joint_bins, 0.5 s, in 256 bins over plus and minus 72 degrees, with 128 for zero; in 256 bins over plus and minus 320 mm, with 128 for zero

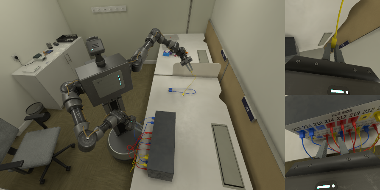R joints 75 7 -109 124 -47 -64 -46, 395 69 187, 48 53 -69, 74 -67 0, 34. L joints 64 128 -107 89 -1 35 43, 189 795 319, 77 4 -64, 35 81 47, 13. Torso joints 808. Base. Camera 925 -137 1127, -63 31 -71, 52 85 -9

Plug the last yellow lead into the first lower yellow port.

128 128 128 128 128 128 128 80 125 133 154 104 113 167 159 0 128 128 128 128
